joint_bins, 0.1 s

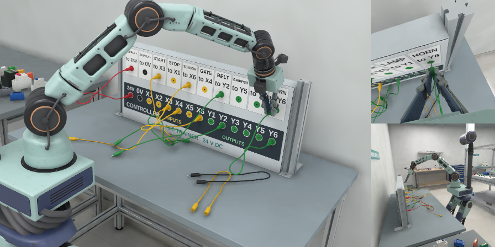R joints 43 40 1 69 25 50 -52, 613 -415 253, 51 -2 -86, -6 -100 -1, 11. Torso joints 348. Base. Camera -715 -863 796, 79 46 -41, 52 -85 6

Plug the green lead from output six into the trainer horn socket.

127 129 128 126 128 129 129 1 128 128 128 128
